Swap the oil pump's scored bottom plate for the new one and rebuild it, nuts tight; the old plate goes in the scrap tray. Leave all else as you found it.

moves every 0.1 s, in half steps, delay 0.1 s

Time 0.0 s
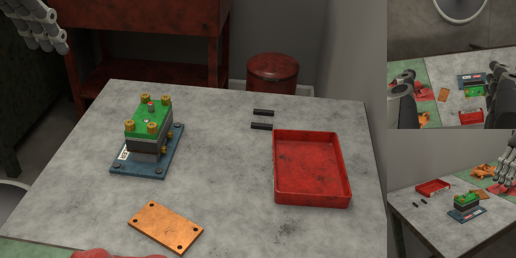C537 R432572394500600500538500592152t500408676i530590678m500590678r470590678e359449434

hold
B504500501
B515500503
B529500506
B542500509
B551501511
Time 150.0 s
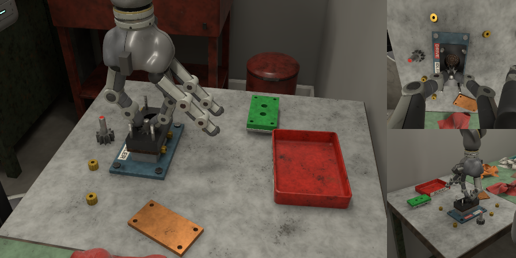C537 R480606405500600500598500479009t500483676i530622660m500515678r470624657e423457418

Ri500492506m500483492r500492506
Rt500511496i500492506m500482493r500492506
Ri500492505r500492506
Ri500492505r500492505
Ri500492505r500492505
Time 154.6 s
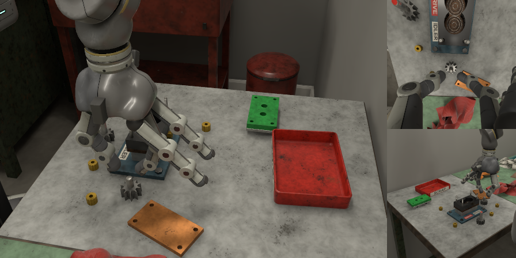C537 R474609379500600500598500479024t500475676i530624657m500522679r470624657e422460406

hold
hold
Rt500492503i500497503m500508502r500496503
Rt500471507i500486511m500529506r500486511
Rt500450505i500475517m500546504r500475517
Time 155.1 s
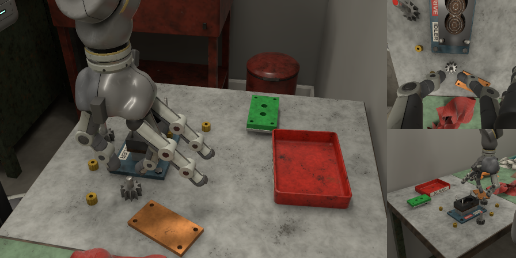C537 R474609379500600500598500479027t500474677i530624657m500524679r470623658e422460406

Rt500446498i500472516m500554498r500472516
Rt500460494i500479511m500540494r500479511
Rt500477494i500489505m500523494
Rt500485495
Rt500492497
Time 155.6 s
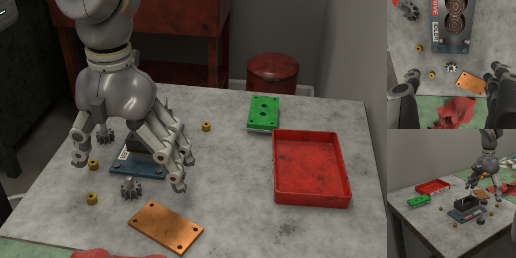C537 R474609379500600500598500479149t500414679i530592678m500587679r470592678e422460406

Rt500499498i500496500m500498499r500496500
R501498504t500511499i500488500m500489500r500488500
R502496508i500488500m500488500
R503494512t500510500i500489500m500489500r500490500
R503494514t500508500i500489500m500489500r500490500
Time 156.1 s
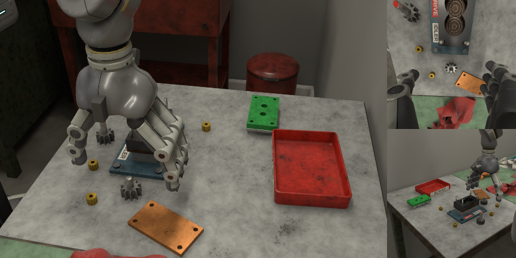C537 R474608380500600500598500479139t500417676i530580678m500580678r470580679e422460406

R504494516t500507500i500489500m500489500r500489500
R504492520t500506500i500489500m500489500r500490500
R505490523t500507500i500489500m500489500r500490500
R506490525t500507500i500489500m500489500r500489500
R508490527t500508500i500489500m500489500r500489500
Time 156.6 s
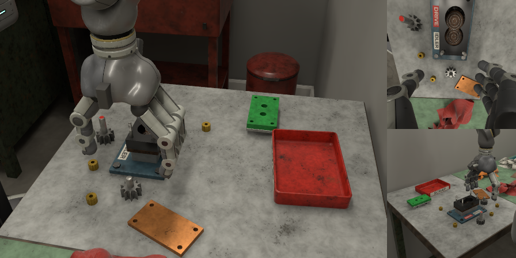C537 R475606385500600500598500479112t500427677i530563678m500563678r470565679e421458410

R509488531t500509500i500488500m500489500r500489500
R507488533t500510500i500490500m500495500r500489500
R506488538t500510500i500495500m500495500r500496500
R509490539t500510499i500497500m500496500r500495500
R509492539t500510499
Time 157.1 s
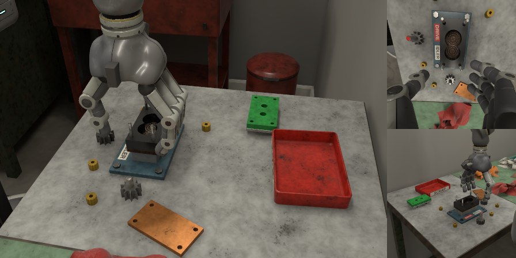C537 R477603394500600500598500479088t500439677i530548678m500550678r470549679e420456415

R508494535t500500499m500499500r500499500
R507494533t500509499i500493499m500493499r500493499
R507498531t500505500i500499500m500499500r500499500
R507502529t500513499i500495499m500494499r500494499
R505508523t500501500i500503500m500502500r500502500
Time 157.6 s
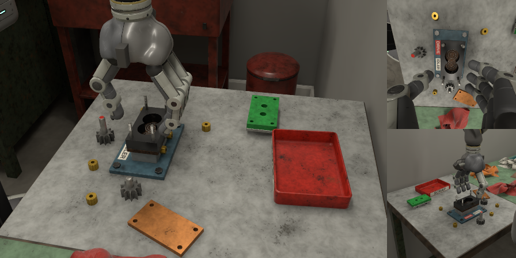C537 R480601404500600500598500479071t500450676i530544678m500544678r470544678e420455419

R504512520
R503514512
R501516506r500502500
R500524502
R500530500
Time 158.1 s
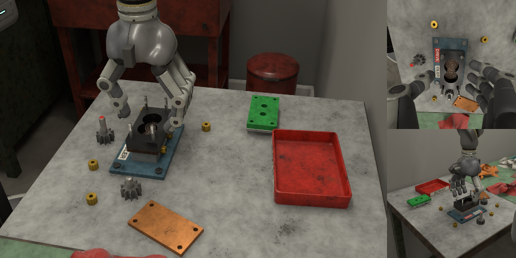C537 R481605408500600500598500479071t500452675i530546678m500546678r470546678e423456421

R500528500
R500520500
hold
R500502500
Rt500503500i500497500m500497500r500497500
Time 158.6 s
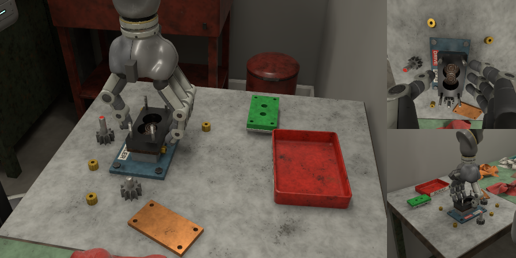C537 R481611408500600500598500479071t500451675i530546678m500546678r470546678e427459419

Rt500505500i500495500m500495500r500495500
Rr500495500
Rt500505500i500495500m500495500r500495500
Rt500505500i500495500m500495500r500495500
Rt500505500i500495500m500495500r500495500
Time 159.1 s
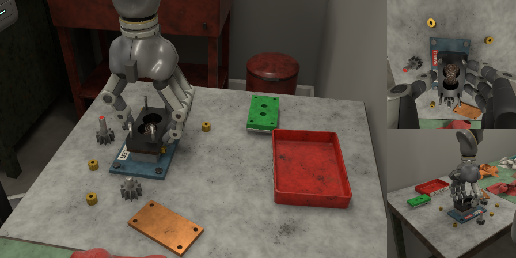C537 R481611408500600500598500479061t500456676i530541678m500540678r470541678e428459419

Rt500505500i500495500m500495500r500495500
Rt500499500i500495500m500495500r500495500
Rt500504500i500498500m500498500r500498500
Rt500517496i500493498m500493498r500493498
Rt500529492i500488497m500487497r500487497
Rt500532490i500485496m500485496r500485496
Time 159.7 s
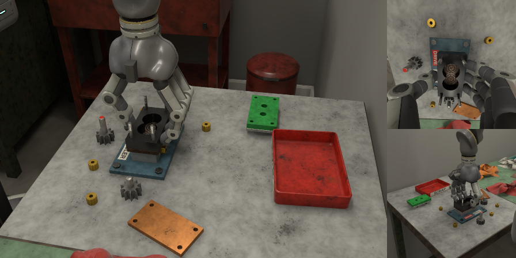C537 R481611408500600500598500479052t500460675i530536678m500536678r470536678e428459419

Rt500532490i500483496m500483496r500483496
Rt500531490
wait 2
R500486500
R500468500
R500444500
R500424500
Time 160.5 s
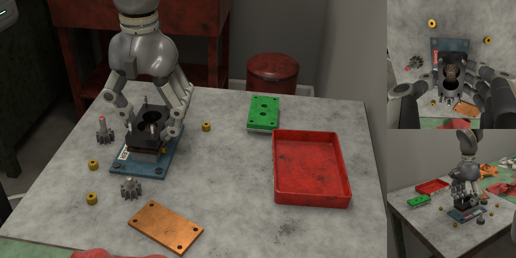C537 R481608408500600500598500479052t500461675i530536678m500536678r470536678e425458420

R500418500
R502426500
R519442494500496500500
R540460487500492500500
R565488481500486502500
